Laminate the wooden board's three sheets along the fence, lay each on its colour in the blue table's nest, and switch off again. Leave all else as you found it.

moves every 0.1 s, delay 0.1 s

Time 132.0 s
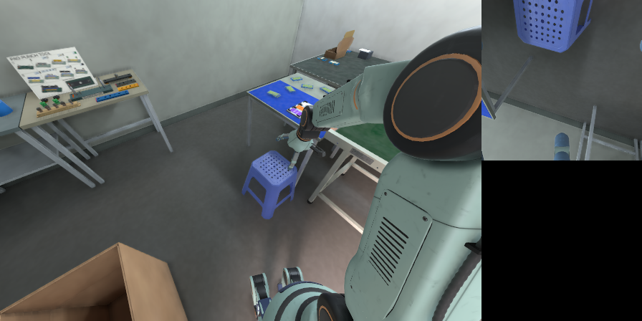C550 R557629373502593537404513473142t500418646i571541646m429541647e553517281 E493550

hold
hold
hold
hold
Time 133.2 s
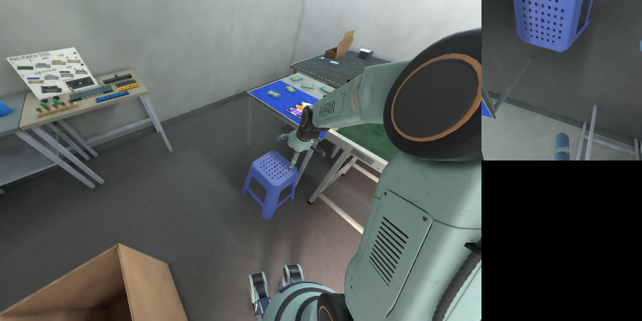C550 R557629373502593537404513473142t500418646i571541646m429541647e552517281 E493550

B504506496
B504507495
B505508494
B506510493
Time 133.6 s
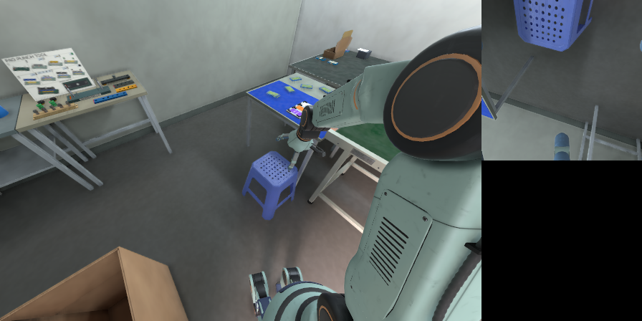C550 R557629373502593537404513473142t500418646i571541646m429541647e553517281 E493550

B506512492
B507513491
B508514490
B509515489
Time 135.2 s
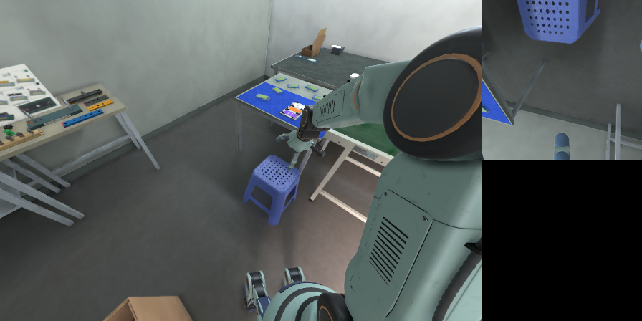C550 R557629373502593537404513473142t500418646i571541646m429541647e554517281 E493550

B519531477
B519531477
B519532477
B520533476
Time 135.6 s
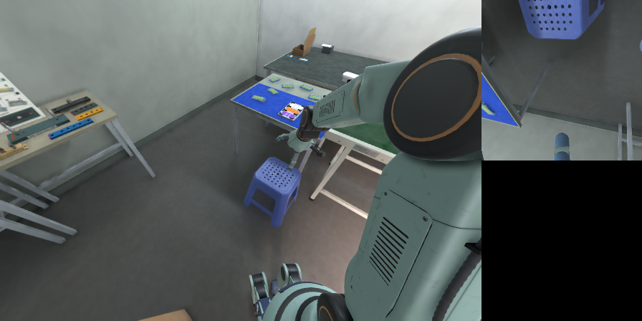C550 R557629373502593537404513473142t500418646i571541646m429541647e554517281 E493550

B521533475
B521534475
B521535475
B522536474
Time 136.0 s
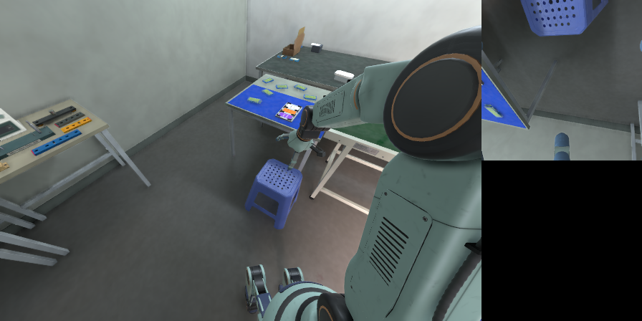C550 R557629373502593537404513473142t500418646i571541646m429541647e552517281 E493550

B523537473
B523537472
B523538472
B523538472
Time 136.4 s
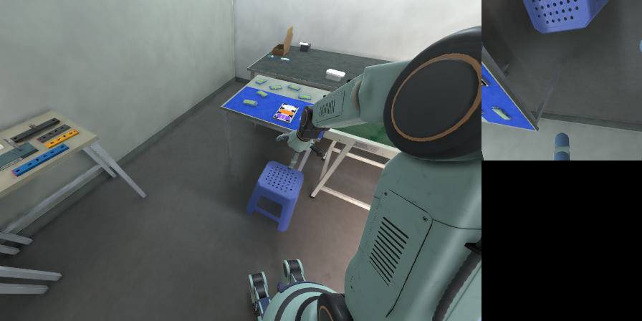C550 R557629373502593537404513473142t500418646i571541646m429541647e554517280 E493550

B523538472
B524539471
B525540471
B525540471
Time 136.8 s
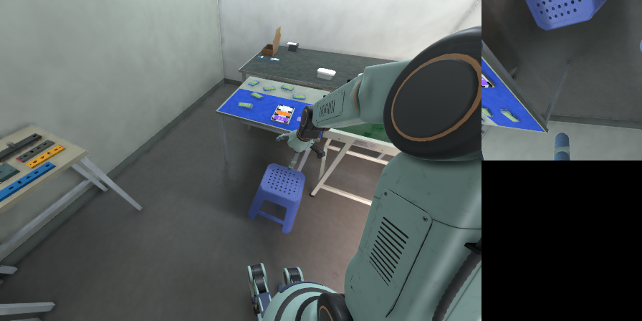C550 R557629373502593537404513473142t500418646i571541646m429541647e554517281 E493550

B525540470
B524540471
B524540471
B525541470
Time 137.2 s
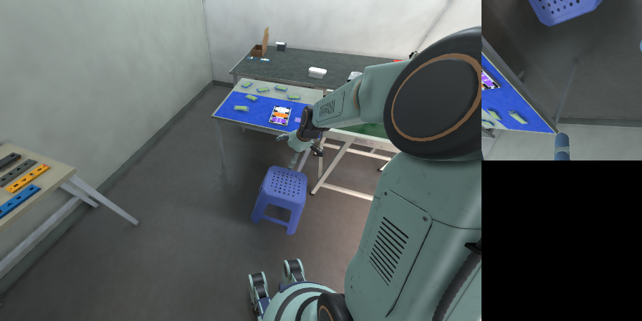C550 R557629373502593537404513473142t500418646i571541646m429541647e554517281 E493550

B525540470
B525540471
B524540471
B524540471
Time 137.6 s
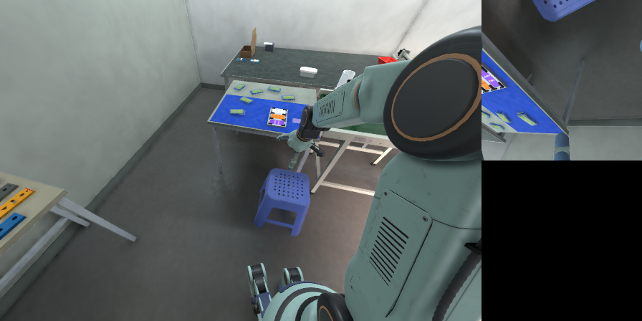C550 R557629373502593537404513473142t500418646i571541646m429541647e552517281 E493550

B525540470
B524539471
B524538472
B524539472
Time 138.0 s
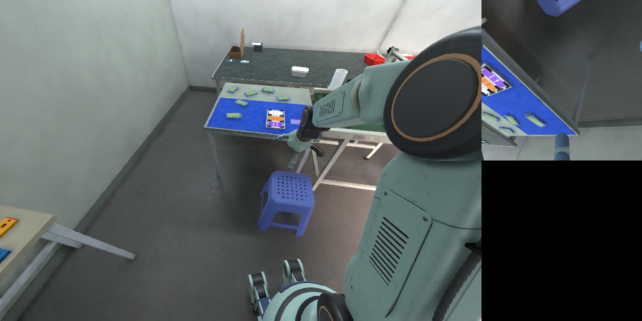C550 R557629373502593537404513473142t500418646i571541646m429541647e554517280 E493550

B523538472
B523537472
B523537472
B522537473
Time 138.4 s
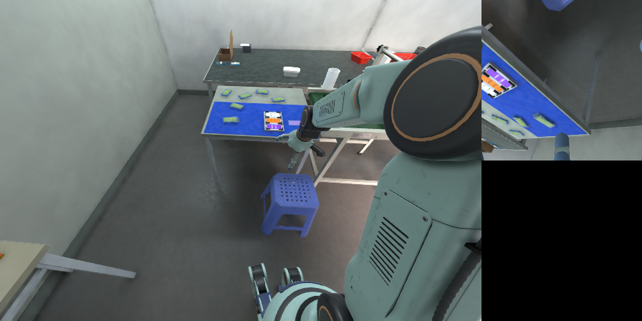C550 R557629373502593537404513473142t500418646i571541646m429541647e554517281 E493550

B522536474
B522536474
B521535474
B520534475
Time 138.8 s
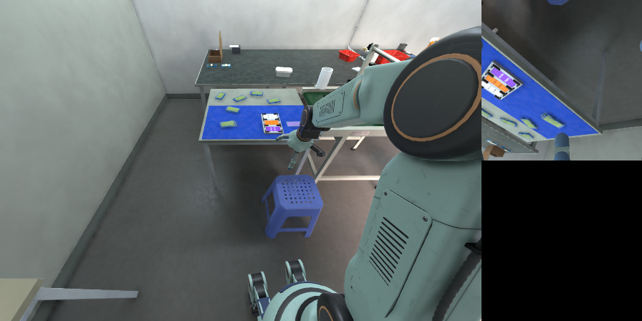C550 R557629373502593537404513473142t500418646i571541646m429541647e554517281 E493550

B521534476
B520532477
B519531477
B518530477
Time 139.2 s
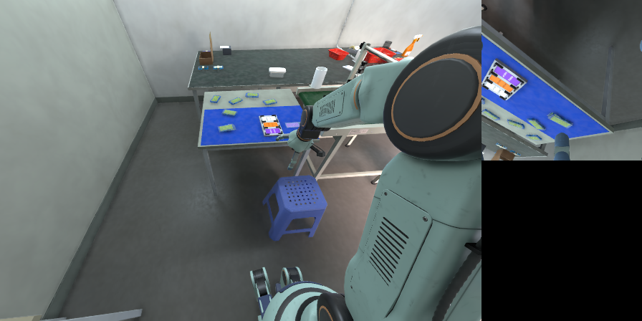C550 R557629373502593537404513473142t500418646i571541646m429541647e553517281 E493550

B518530478
B517529479
B516527480
B516526481
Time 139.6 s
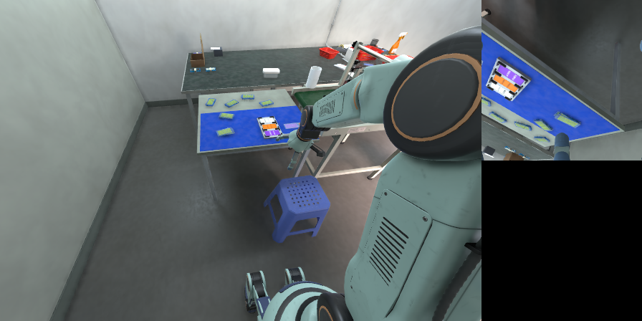C550 R557629373502593537404513473142t500418646i571541646m429541647e554517281 E493550

B516525482
B515524483
B513523483
B513522484
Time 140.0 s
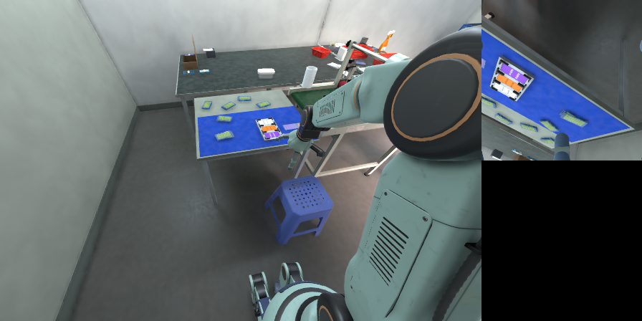C550 R557629373502593537404513473142t500418646i571541646m429541647e554517281 E493550

B512521485
B511519486
B511518486
B510517488
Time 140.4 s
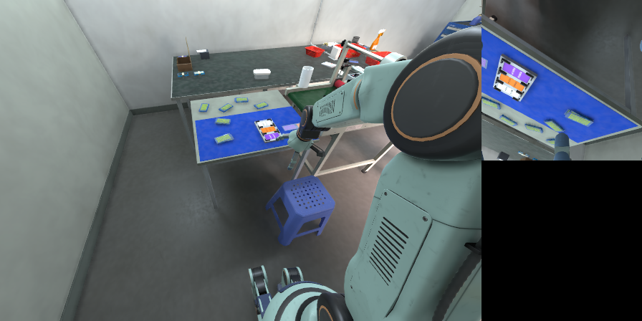C550 R557629373502593537404513473142t500418646i571541646m429541647e553517281 E493550

B509516489
B508514490
B508512491
B507511492
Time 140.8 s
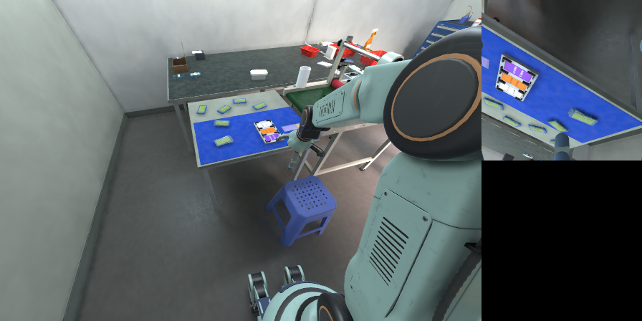C550 R557629373502593537404513473142t500418646i571541646m429541647e553517281 E493550

B506510493
B505508494
B504507495
B503506496
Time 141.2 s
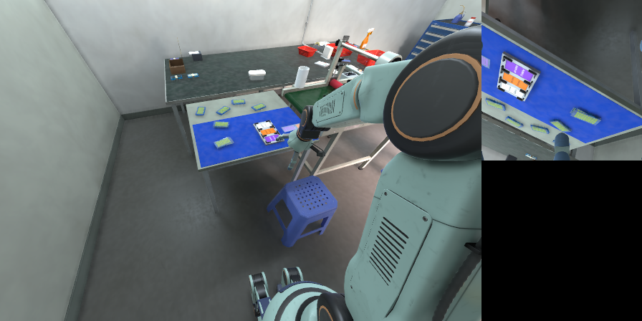C550 R557629373502593537404513473142t500418646i571541646m429541647e553517281 E493550

B502504497
hold
B500501499
hold
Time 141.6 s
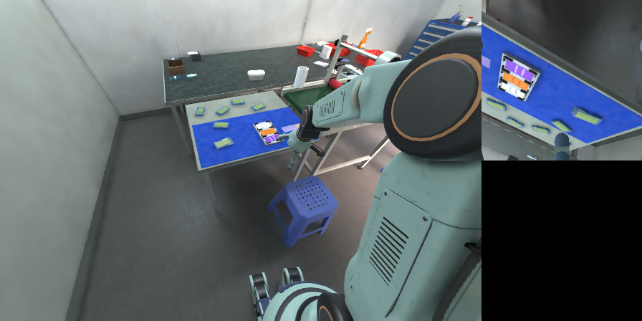C550 R557629373502593537404513473142t500418646i571541646m429541647e553517281 E493550

hold
hold
hold
hold
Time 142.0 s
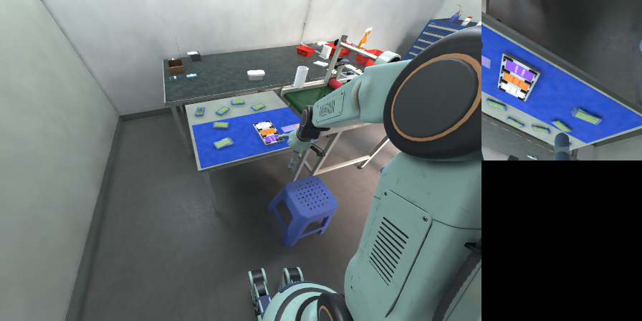C550 R557629373502593537404513473142t500418646i571541646m429541647e552517281 E493550

hold
hold
hold
hold
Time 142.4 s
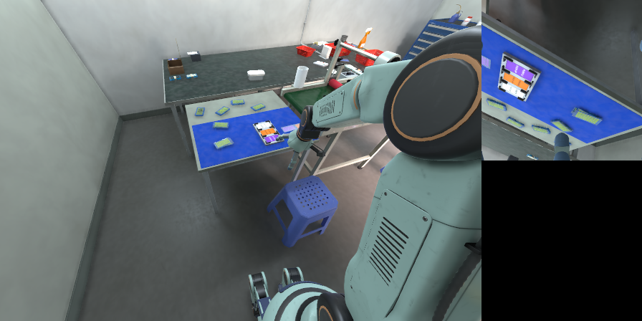C550 R557629373502593537404513473142t500418646i571541646m429541647e552517281 E493550

hold
hold
hold
hold
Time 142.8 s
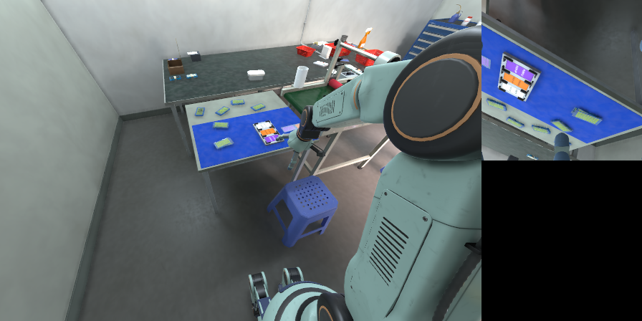C550 R557629373502593537404513473142t500418646i571541646m429541647e552517281 E493550

hold
hold
hold
hold
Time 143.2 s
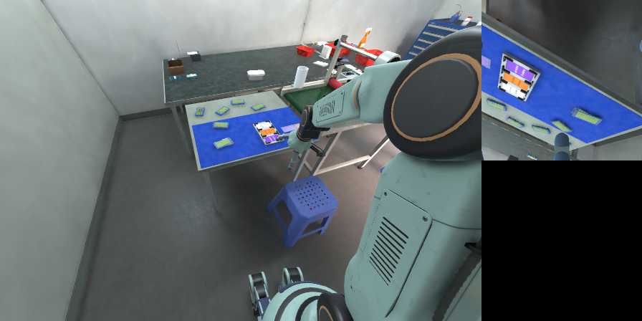C550 R557629373502593537404513473142t500418646i571541646m429541647e552517281 E493550

hold
hold
hold
hold
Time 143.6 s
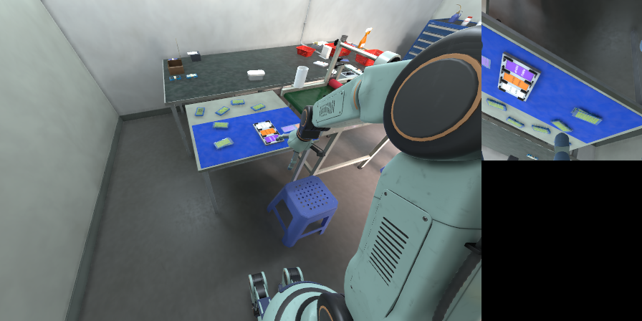C550 R557629373502593537404513473142t500418646i571541646m429541647e552517281 E493550

hold
hold
hold
hold
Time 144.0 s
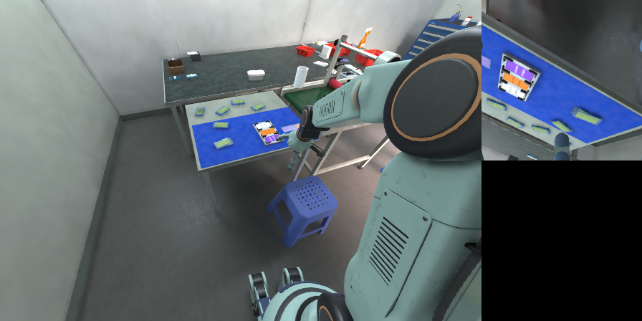C550 R557629373502593537404513473142t500418646i571541646m429541647e552517281 E493550

hold
hold
hold
hold
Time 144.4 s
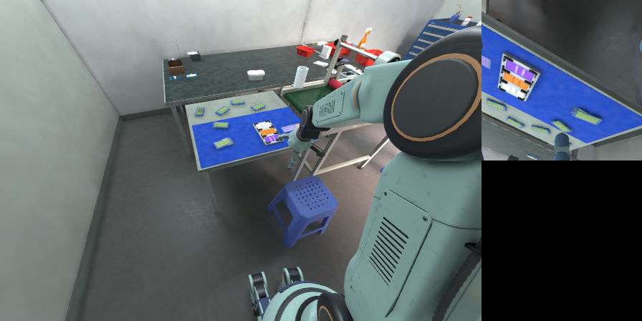C550 R557629373502593537404513473142t500418646i571541646m429541647e552517281 E493550

hold
hold
hold
hold
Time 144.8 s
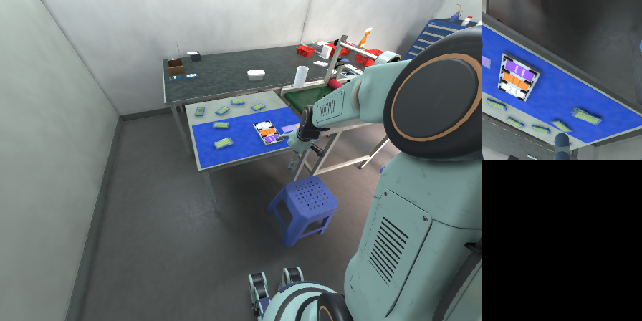C550 R557629373502593537404513473142t500418646i571541646m429541647e552517281 E493550

hold
hold
hold
hold
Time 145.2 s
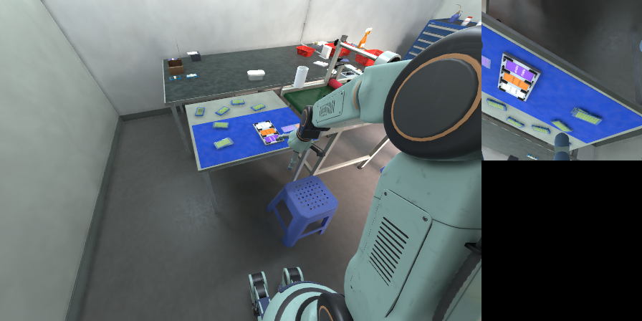C550 R557629373502593537404513473142t500418646i571541646m429541647e552517281 E493550

hold
hold
B501501498
B505504493
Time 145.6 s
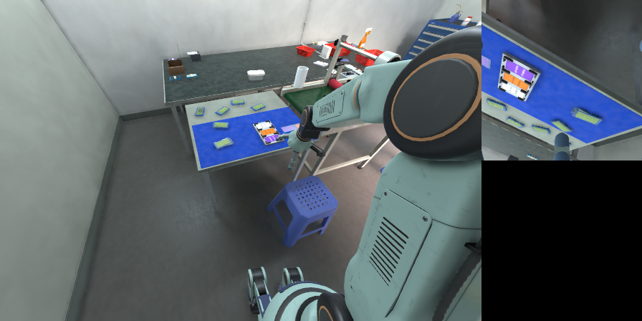C550 R557629373502593537404513473142t500418646i571541646m429541647e552517281 E493550

B509508487
B514512480
B518516475
B521519470
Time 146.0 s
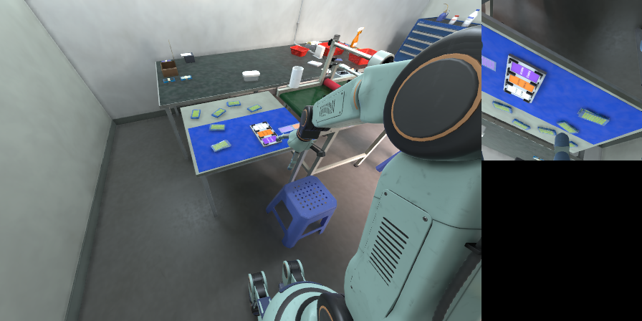C550 R557629373502593537404513473142t500418646i571541646m429541647e553517281 E493550

B524521465
B528524460
B532527455
B535529451
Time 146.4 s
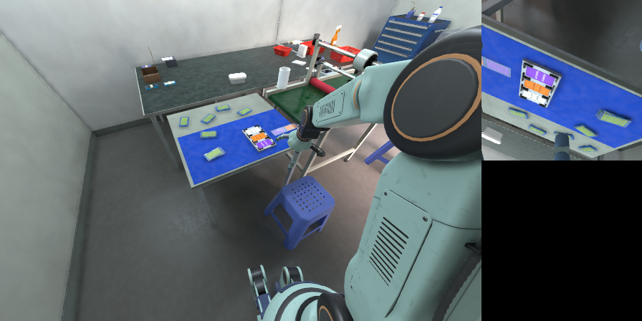C550 R557629373502593537404513473142t500418646i571541646m429541647e552517282 E493550

B537531448
B539532446
B541534442
B542535440
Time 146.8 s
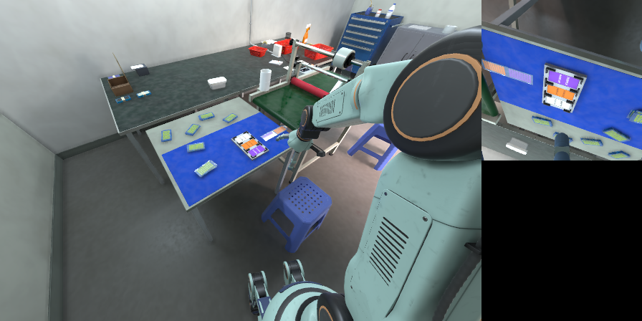C550 R557629373502593537404513473142t500418646i571541646m429541647e554517280 E493550

B543535440
B544536439
B543535440
B543535440
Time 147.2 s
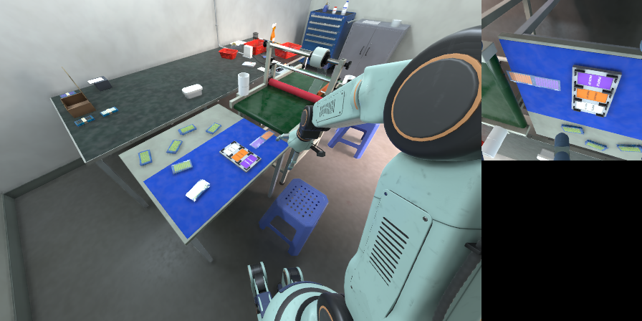C550 R557629373502593537404513473142t500418646i571541646m429541647e553517281 E493550

B543535440
B541534442
B540533444
B538532447
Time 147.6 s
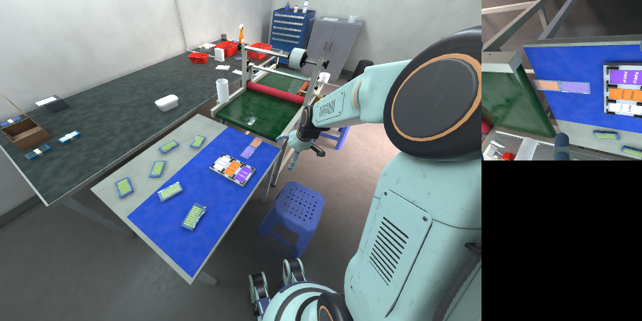C550 R557629373502593537404513473142t500418646i571541646m429541647e554517280 E493550

B536530450
B532527454
B529525458
B526522463
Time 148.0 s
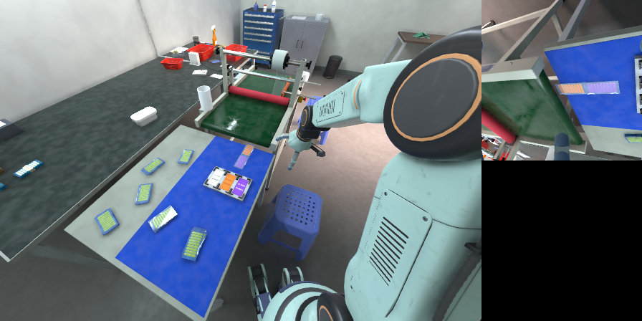C550 R557629373502593537404513473142t500418646i571541646m429541647e553517281 E493550

B523520467
B518516473
B514513479
B510509485
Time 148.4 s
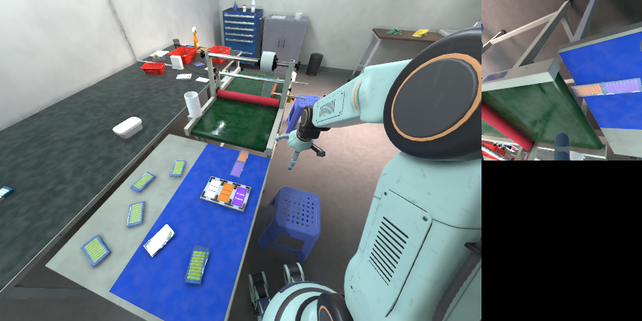C550 R557629373502593537404513473142t500418646i571541646m429541647e553517280 E493550

B507506491
hold
hold
hold
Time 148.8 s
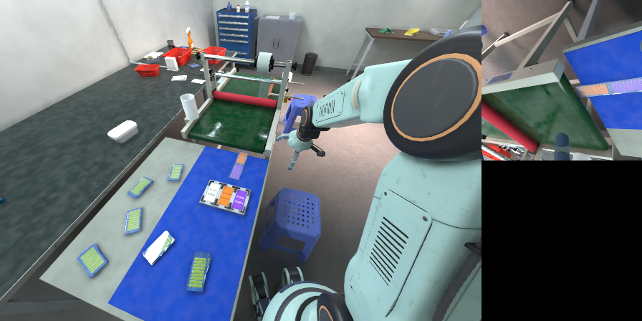C550 R557629373502593537404513473142t500418646i571541646m429541647e553517281 E493550

hold
hold
hold
hold
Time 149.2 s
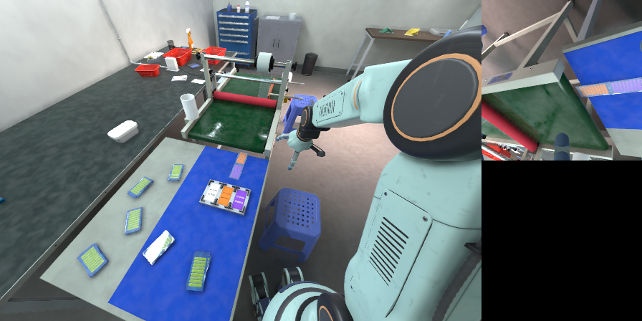C550 R557629373502593537404513473142t500418646i571541646m429541647e552517281 E493550

hold
hold
hold
hold
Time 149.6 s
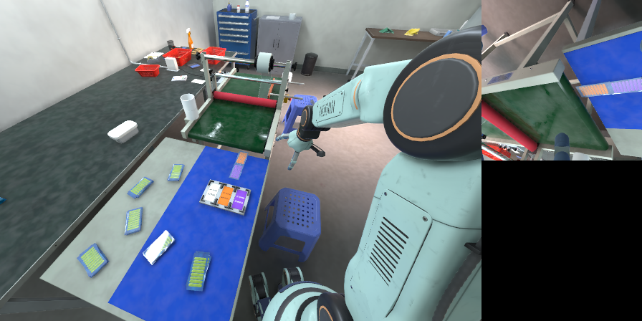C550 R557629373502593537404513473142t500418646i571541646m429541647e552517281 E493550

hold
hold
hold
hold
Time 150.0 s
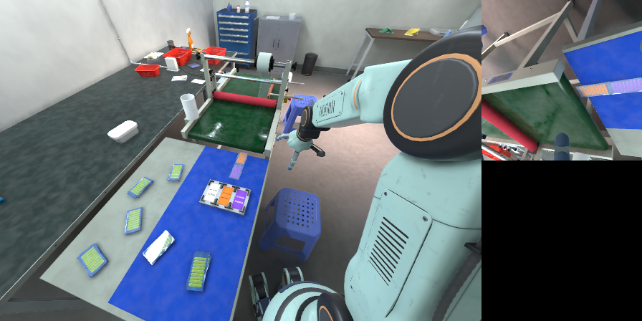C550 R557629373502593537404513473142t500418646i571541646m429541647e552517281 E493550

hold
hold
hold
hold
